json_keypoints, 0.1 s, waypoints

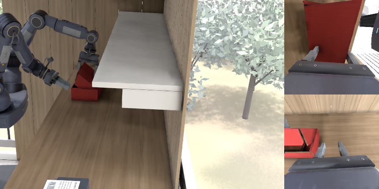R 426 -123 121, 87 -14 -48, -12 -99 7, 43. L 525 78 127, -15 3 -99, -98 15 15, 87. Base. Camera 572 -1973 836, 13 92 -38, 99 -12 5
{"right": {"points": [321.4, -106.5, 178.1, 429.2, -91.6, 118.5, 421.9, -153.9, 122.9]}, "left": {"points": [543.0, 73.9, 245.7, 473.3, 85.8, 135.1, 577.3, 69.7, 119.0]}, "base": [0.0, 0.0, 0.000]}

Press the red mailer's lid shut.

{"right": {"points": [333.9, -203.0, 200.7, 422.4, -188.6, 114.3, 420.6, -253.7, 127.2]}, "left": {"points": [512.7, 77.2, 226.5, 470.3, 85.2, 102.6, 574.6, 68.9, 111.2]}, "base": [-0.1, 0.1, 0.000]}
